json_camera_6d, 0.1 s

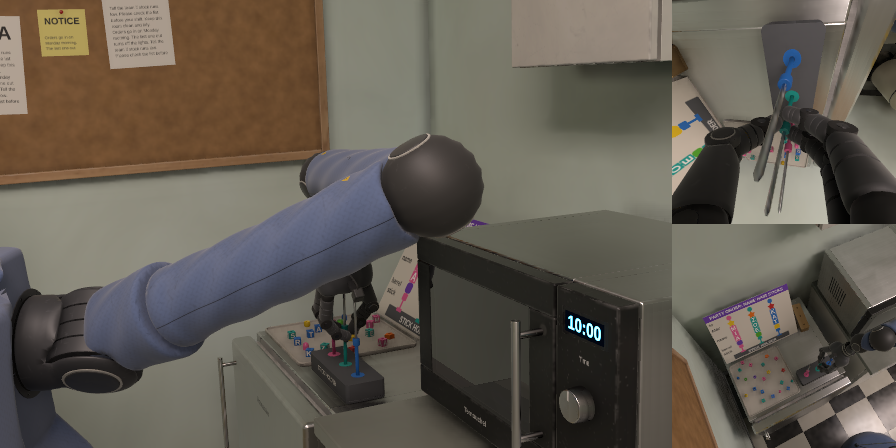R 21 202 1545, 5 81 59, -95 21 -21, 1, tips 0 -13 177, 15 6 176, -15 14 179. Base. Camera 597, -5 -98 -18
{"arm": {"position": [0.021, 0.202, 1.545], "rotation": [0.295, 0.547, -0.783, -0.954, 0.214, -0.210], "gripper": 0.001, "thumb": [0.000, -0.013, 0.177], "index": [0.015, 0.006, 0.176], "middle": [-0.015, 0.014, 0.179]}, "base": [0.000, 0.000, 0.000]}

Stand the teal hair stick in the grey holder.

{"arm": {"position": [0.021, 0.209, 1.546], "rotation": [0.295, 0.547, -0.783, -0.954, 0.216, -0.209], "gripper": 0.000, "thumb": [0.000, -0.012, 0.176], "index": [0.015, 0.006, 0.176], "middle": [-0.015, 0.011, 0.178]}, "base": [0.000, 0.000, 0.000]}
